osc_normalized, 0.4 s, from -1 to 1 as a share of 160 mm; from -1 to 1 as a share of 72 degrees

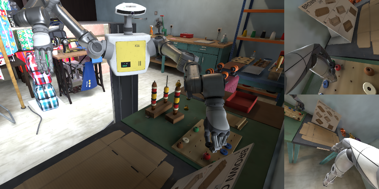R 424 -473 1078, 0 0 -100, 100 0 0, 104, tips 9 -10 133, 25 112 135, 7 113 135, -11 113 131. L 903 61 864, 1 0 -100, -94 34 -1, 13, tips 16 -31 122, 18 -72 123, 7 -47 76, -10 -44 67. Base. Camera 1252 -339 1305, -84 31 -44, 34 94 1

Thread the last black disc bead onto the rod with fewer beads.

[0.000, 0.000, 0.000, 0.000, 0.000, 0.000, -1.00, 0.000, 0.000, 0.000, 0.000, 0.000, 0.000, 0.000, 0.000, 0.000, 0.000, 0.000, 0.000, -0.275, 0.217, 0.477, 0.003, -0.001, -0.094, 0.81, 0.000, 0.000, 0.000, 0.000, 0.000, 0.000, 0.000, 0.000, 0.000, 0.000, 0.000, 0.000, 0.000, 0.000, 0.000]
